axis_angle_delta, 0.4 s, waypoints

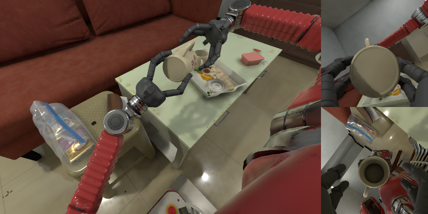R 485 -432 687, 5 95 -30, -79 -14 -59, 106, tips 19 -61 147, 18 61 147, -18 61 147, -18 -61 147. L 465 -316 689, -2 -94 34, -84 -17 -52, 71, tips 18 44 147, 18 -43 147, -18 -43 147, -18 45 146. Camera 254 -51 926, 45 -42 -79, -68 -73 0

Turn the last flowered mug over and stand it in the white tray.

right position: -0.6 5.5 -0.2; rotation: 0.70 0.15 -0.70 1.0; gripper: 9.4; thumb: -0.1 0.7 0.0; index: 0.0 -0.8 0.0; middle: 0.0 -0.8 0.0; ring: 0.0 0.8 0.0
left position: 0.0 0.0 0.0; gripper: 5.7; thumb: 0.0 -1.7 -0.2; index: 0.0 2.6 -0.5; middle: 0.0 2.6 -0.5; ring: 0.0 -2.7 -0.5
